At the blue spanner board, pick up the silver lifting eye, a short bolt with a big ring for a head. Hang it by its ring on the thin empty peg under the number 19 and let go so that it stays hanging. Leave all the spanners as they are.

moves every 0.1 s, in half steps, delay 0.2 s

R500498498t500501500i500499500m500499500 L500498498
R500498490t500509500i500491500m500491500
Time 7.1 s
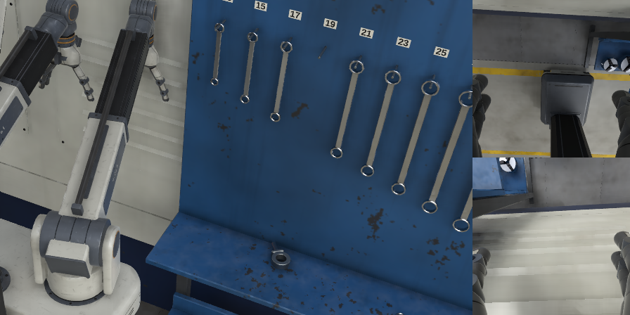C538 R462774674500600499407500537127t500425646i512574647m488574647e459720650 L410773667500600501593500463126t500575645i512426647m488426647e401722646

R499500475500498500500t500512500i500488500m500488500
R499506453500496500500t500511499i500489499m500489499
R501510431502494500500t500508499i500490499m500490499
R507514410502492500500t500506500i500489500m500489500 L498496498
R511518396500490500500t500506500i500495500m500495500
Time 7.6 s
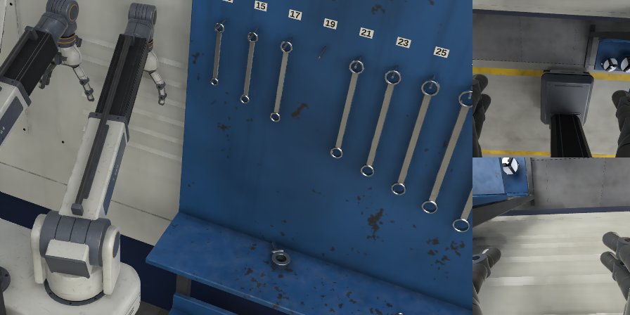C538 R462775667500600499406500535106t500438646i512560647m488560647e459721646 L410773667500600500593500463126t500575645i512426647m488426647e402722646

R518522392500490500500t500506500i500495500m500495500
R527522391500490500500t500507500i500496500m500496500
R535524393500490500500t500500501i500495500m500495500
R544524398500490500500t500511501i500486500m500486500
R555526404498490500500t500502500i500499500m500499500
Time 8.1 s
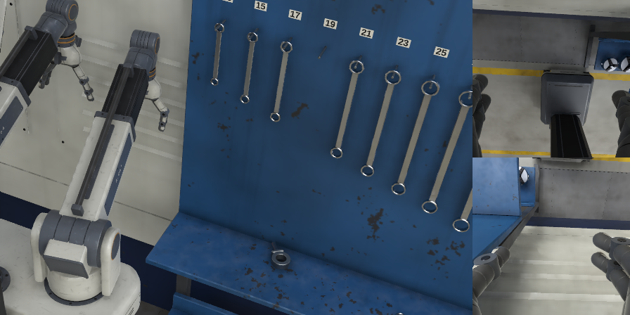C538 R468781637499600501403499525086t500447646i512550647m488550647e463729614 L410773667500600500593500463126t500575645i512426647m488426647e401722646

R564528410498490498500t500504499i500498500m500498500
R570530418500490498500t500498499i500506500m500506500
R577532425500490498500
R584536432500490500500i500503500m500503500
R587538439500490500500
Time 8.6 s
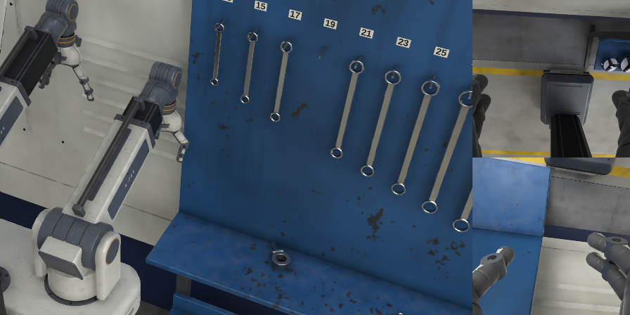C538 R483789616499600502401499517079t500451646i512547647m488547647e473736595 L410773667500600500593500463126t500575645i512426647m488426647e401722646

R588540445498490498500
R589544450498490498500
R590548456500490498500
R591552460500490498500
R590556464500490498500
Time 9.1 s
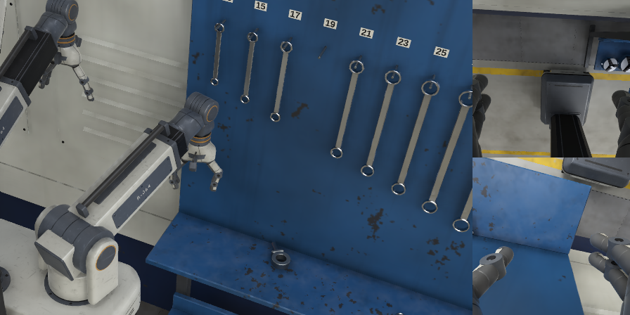C538 R507800602499600502400499508081t500450645i512549647m488549647e490745582 L410773667500600500593500463126t500575645i512426647m488426647e401722646

R589558468500490498500
R591558472500490498500
R592558479500492498500
R592558485500492498500
R594558489501490496500
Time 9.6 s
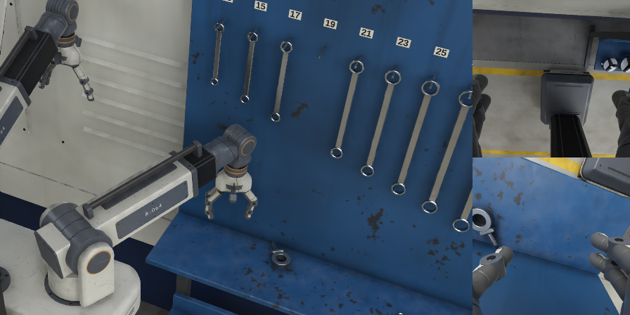C538 R531816593498600502400499498082t500450645i512549647m488549647e510756576 L410773667500600500593500463126t500575645i512426647m488426647e401722646

R595556493501490496500
R594554497502490498500
R589550501502490498500
R579544501500492498500
R561534499500494498500
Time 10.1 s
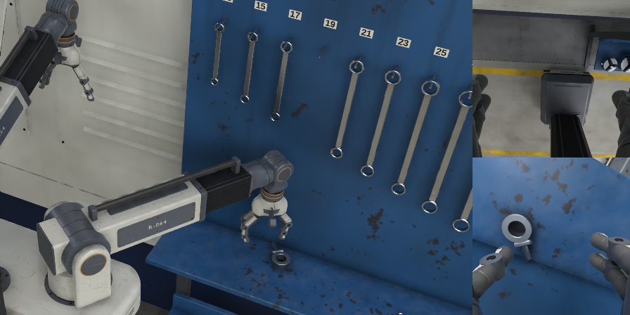C538 R556832592499600503401499490082t500450645i512549647m488549647e533769576 L410773667500600500593500463126t500575645i512426647m488426647e401722646

R541524498500496498500
R521512498 L498498498
R508502500
hold
hold
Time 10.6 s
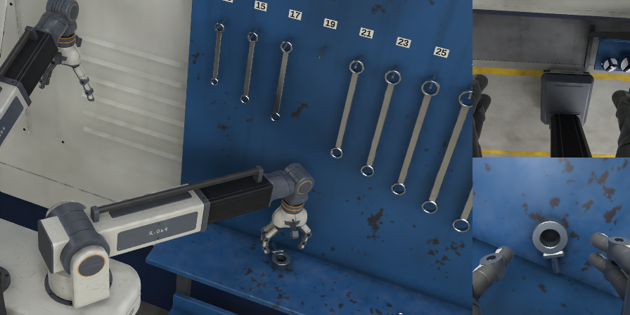C538 R569840592499600503401500485082t500450645i512549647m488549647e547776577 L410773667500600500593500463126t500575645i512426647m488426647e401722646

hold
hold
hold
R496494499
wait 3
R500514502t500506500i500495500m500495500
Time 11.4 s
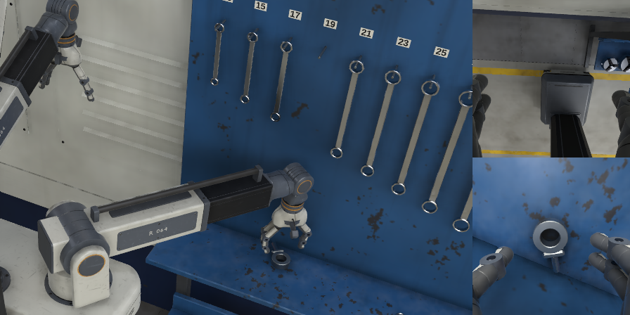C538 R569839592500600503401500486082t500450645i512549647m488549647e547776577 L410773667500600500593500463126t500575645i512426647m488426647e402722646

R499532504500498500500
R499548506i500495500m500495500
R499556506i500495500m500495500
R499548504t500501500i500495500m500495500
R500532502t500504500i500495500m500495500
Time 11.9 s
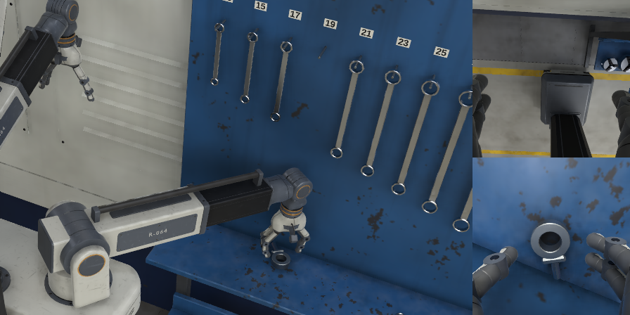C538 R569846593499600503401500485072t500456645i512544647m488544647e547781578 L410773667500600500593500463126t500575645i512426647m488426647e401722646

R498514500t500505500i500495500m500495500
Rt500505500i500495500m500495500
Rt500505500i500495500m500495500
Rt500505500i500495500m500495500
Rt500505500i500495500m500495500
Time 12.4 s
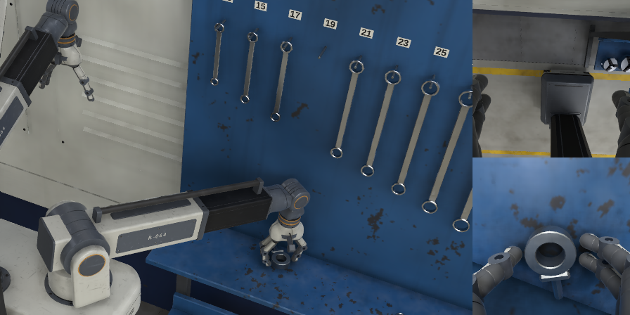C538 R569854593499600503401500485060t500460645i512537647m488537647e547788579 L410773667500600500593500463126t500575645i512426647m488426647e402722646

Rt500505500i500495500m500495500
Rt500500499i500495500m500495500
Rt500499500i500495500m500495500
Ri500495500m500499500
Ri500495500m500501500
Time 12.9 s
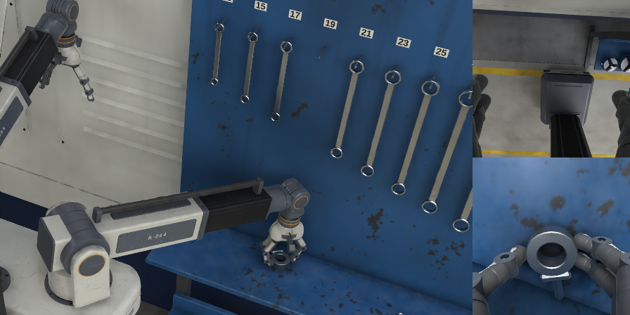C538 R569854593499600503401500485048t500466645i512530647m488531647e547788579 L410773667500600500593500463126t500575645i512426647m488426647e402722646

Rt500507499i500496499m500495499
Rt500520495i500488496m500485496
Rt500530490i500479493m500477493
Rt500531489i500477492m500476492
Rt500532489i500476492m500475492
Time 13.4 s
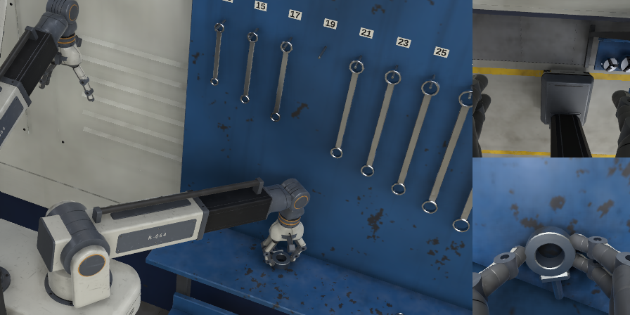C538 R569854593499600503401500485043t500467645i512526646m488528646e547788579 L410773667500600500593500463126t500575645i512426647m488426647e401722646

R499492496502504500500t500531489
R497486493504510499500
R494474489507516497500
R493464484509522498500
R492454480513530498500
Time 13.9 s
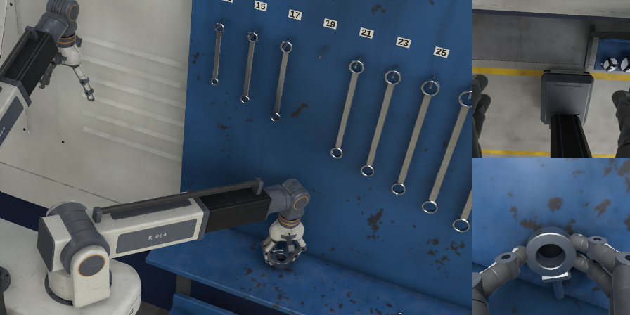C538 R568852593500600505401501489042t500468645i512526646m488528646e547787577 L410773667500600500593500463126t500575645i512426647m488426647e402722646

R492450480514534499500
R492446480514536501500
R493446482516536501500
R493446484516536501500
R493446484516536503500
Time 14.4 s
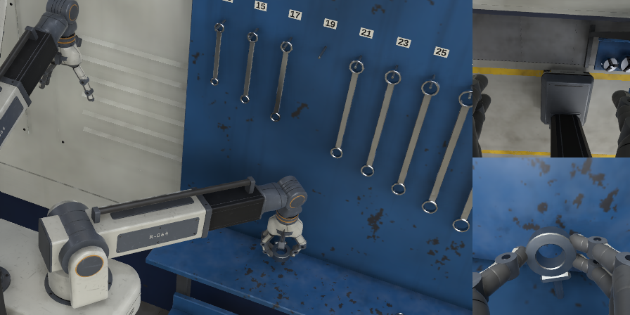C538 R567841588504599516402501519042t500468645i512526646m488528646e542779568 L410773667500600500593500463126t500575645i512426647m488426647e402722646

R495444485516536503500
R494446487518536503500
R492446488517534505500
R494444487517534505500
R494444487517534505500
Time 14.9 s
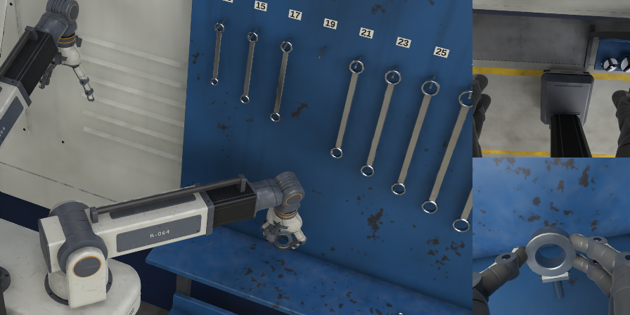C538 R565827585509595528413494549042t500468645i512526646m488528646e537769559 L410773667500600500593500463126t500575645i512426647m488426647e402722646

R494444489519534508500
R494446489519534510500
R496446489519534510500
R494446489521532510500
R494444491521532510500
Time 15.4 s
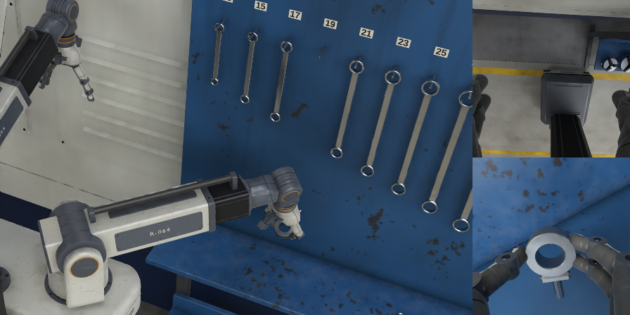C538 R564812582514590541436477574042t500468645i512526646m488528646e532759549 L410773667500600500593500463126t500575645i512426647m488426647e402722646

R494444489520532512500
R496446489520532512500
R496446491520530512500
R496444491522530514500
R496444491522530514500
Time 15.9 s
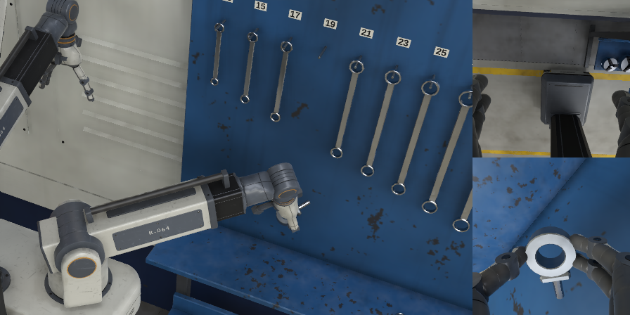C538 R564799580518584551460459582042t500468645i512526646m488528646e529752543 L410773667500600500593500463126t500575645i512426647m488426647e402722646

R496446491522530514500
R496446491521528516500
R495444493521526516500
R495444493523526517500
R495444493523528517500
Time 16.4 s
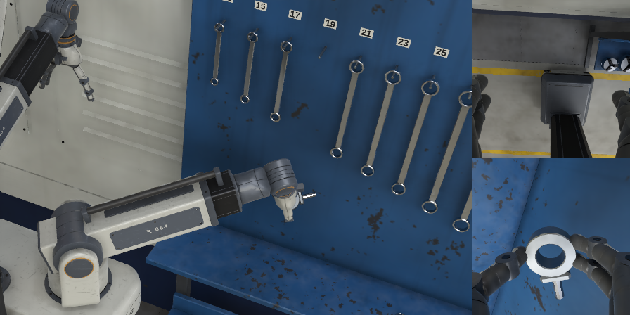C538 R563785578522576561490440579042t500468645i512526646m488528646e526745536 L410773667500600500593500463126t500575645i512426647m488426647e402722646

R496446491523526519500
R496446491523524519500
R495446493525524521500
R495444493525524521500
R497446493525524521500
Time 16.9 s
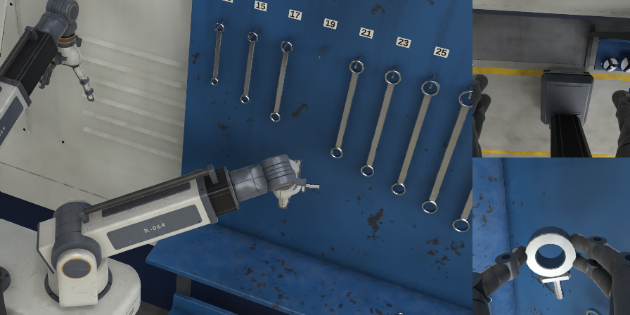C538 R562771577526567570519426564042t500468645i512526646m488527646e523739531 L410773667500600500593500463126t500575645i512426647m488426647e402722646

R497446493525522521500
R497446493525520521500
R495444493524520523500
R495444495524520523500
R497446495524520523500
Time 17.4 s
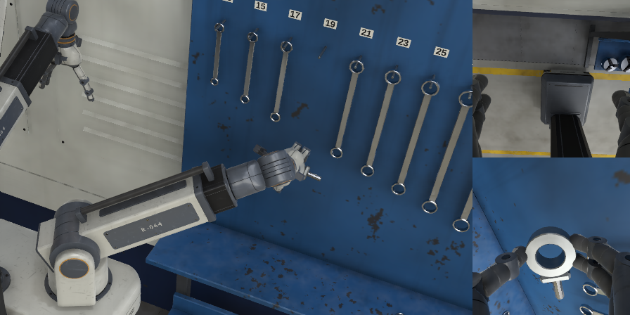C538 R562757576529556578546421540042t500468645i512526646m488527646e521733526 L410773667500600500593500463126t500575645i512426647m488426647e402722646

R497446495526518523500
R497446495526516523500
R497444495526516525500
R497444495526516525500
R497446495526516525500
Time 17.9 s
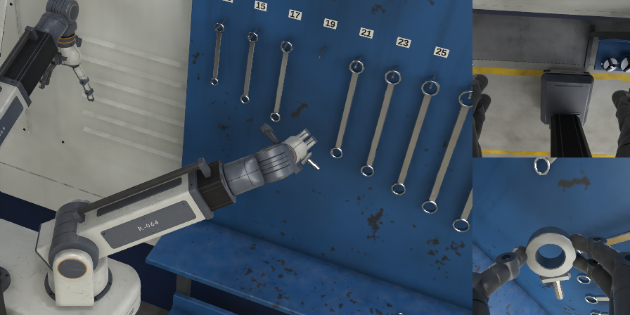C538 R561743575531544584568428513042t500468645i512526646m488527646e520727522 L410773667500600500593500463126t500575645i512426647m488426647e402722646

R497446495528514526500
R497446495528512526500
R497444495526512525500
R496444497525510527500
R496446497527510528500
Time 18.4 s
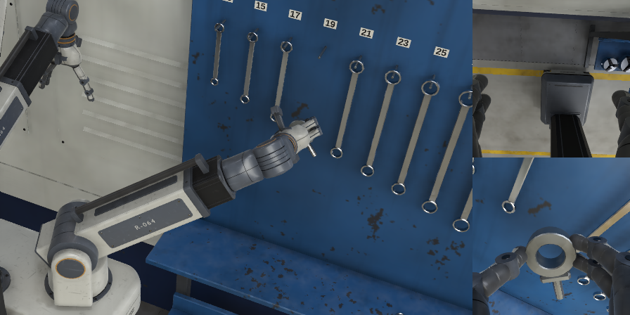C538 R561728574534532589583446487042t500468645i512526646m488527646e519722519 L410773667500600500593500463126t500575645i512426647m488426647e402722646

R498446498527510528500
R498446498527508528500
R498446500527506528500
R498444500527506528500
R498444500527506528500
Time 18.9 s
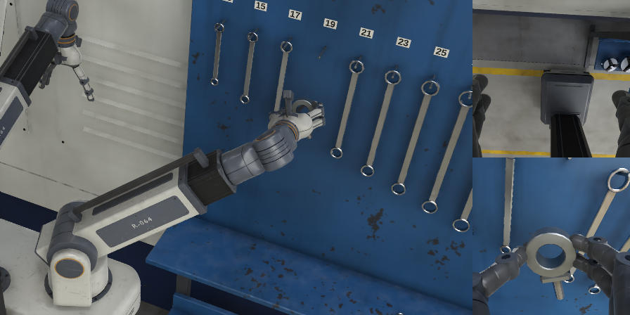C538 R561714574535519592592475470042t500468645i512526646m488528646e519717518 L410773667500600500593500463126t500575645i512426647m488426647e402722646

R498448500528506526500
R498454500524504523500
R498460500521502520500
R498468500514500515500
R498478500510500510500
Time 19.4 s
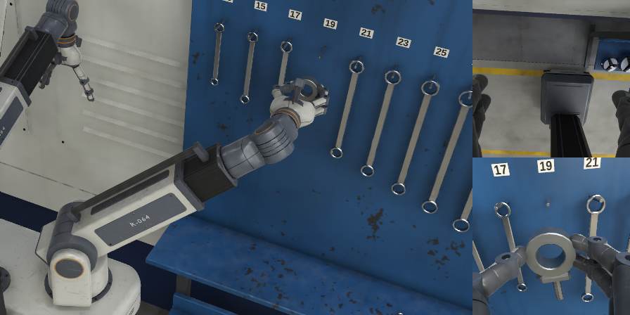C538 R561701574536506593593505463042t500468645i512526646m488528646e518712517 L410773667500600500593500463126t500575645i512426647m488426647e402722646

R498488500
hold
hold
R502494509
R506492520
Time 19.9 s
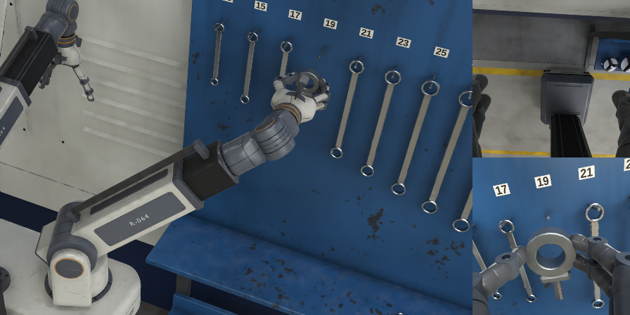C538 R561698574536503593592513464042t500468645i512526646m488528646e519711517 L410773667500600500593500463126t500575645i512426647m488426647e402722646

R510488532500500498500
R513484541
R516482546
R517484548
R517488548
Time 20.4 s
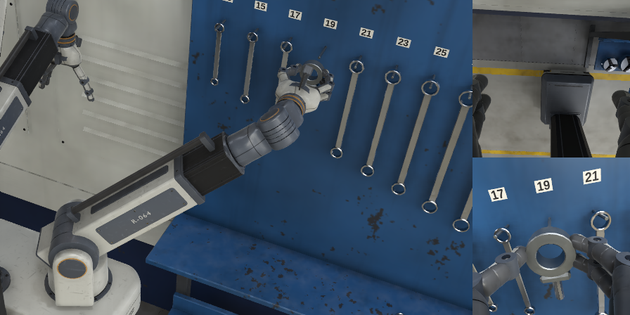C538 R564695582536503593592512464042t500468645i512526646m488528646e521709522 L410773667500600500593500463126t500575645i512426647m488426647e402722646

R517490548
R514494543
R513496539
R509500530
R506504522
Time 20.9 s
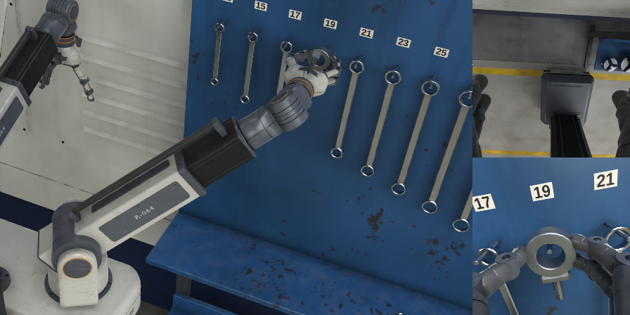C538 R569694595536503593592512464042t500468645i512526646m488528646e526706533 L410773667500600500593500463126t500575645i512426647m488426647e401722646

R504508513
R503510507
R500506502
hold
hold
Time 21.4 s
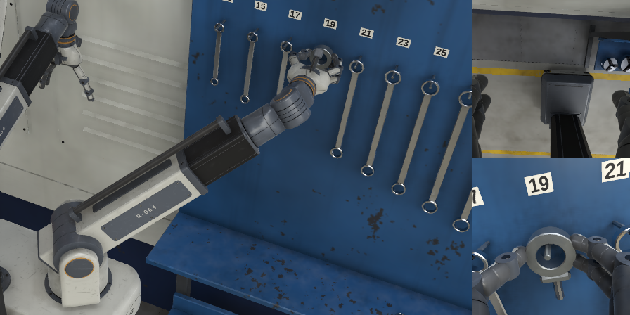C538 R571696599536503593592512464042t500468645i512526646m488528646e528708537 L410773667500600500593500463126t500575645i512426647m488426647e401722646

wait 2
Rt500524493i500482495m500480494
Rt500508499i500494499m500493499
Rt500499500i500501500m500501500
Rt500498500i500502500m500502500
Rt500497500i500503500m500503500
Rt500497500i500504500m500504500
Rt500489500i500514500m500513500
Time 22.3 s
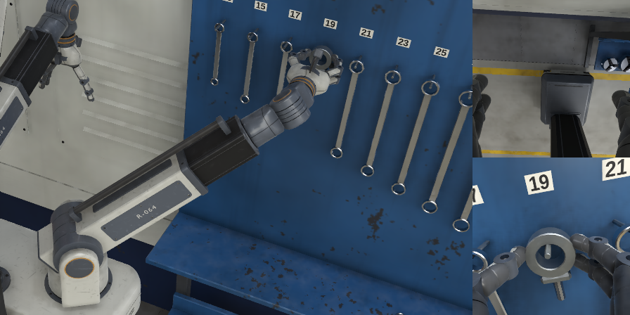C538 R571696599536503593592512464046t500466645i512528647m488530647e528708538 L410773667500600500593500463126t500575645i512426647m488426647e401722646

Rt500492500m500511500
Rt500495500
hold
R498498498
R496498489
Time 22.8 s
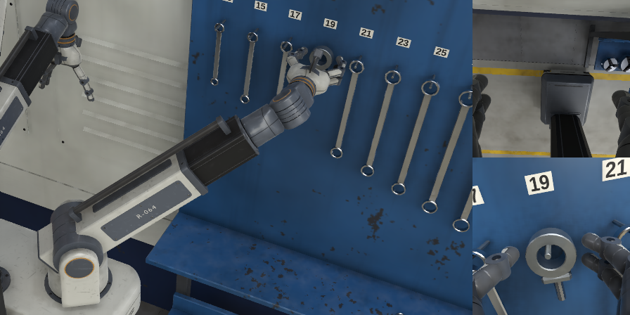C538 R571696599536503593592512464068t500457645i512541647m488541647e528708538 L410773667500600500593500463126t500575645i512426647m488426647e401722646

R490498478
R484498464
R479500451
R471502436
R467506425
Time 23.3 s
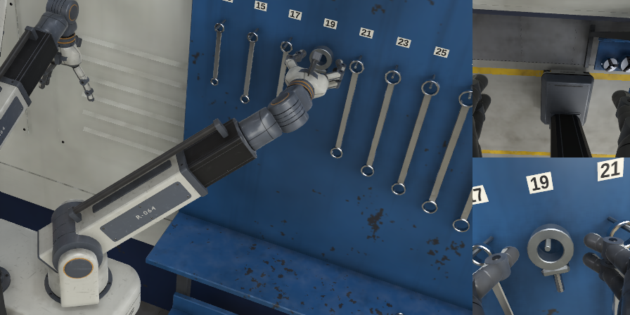C538 R570696595536503593592512464069t500457645i512542647m488542647e527709534 L410773667500600500593500463126t500575645i512426647m488426647e402722646

R468510423
R467512425
R472512434
R478510445
R483508460500500500500
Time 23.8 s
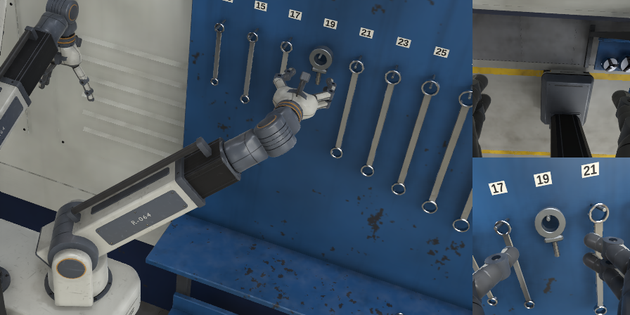C538 R562699577536502593592512464069t500457645i512542647m488542647e519712519 L410773667500600500593500463126t500575645i512426647m488426647e401722646

R489506473
R494502487
R497500495
hold
hold
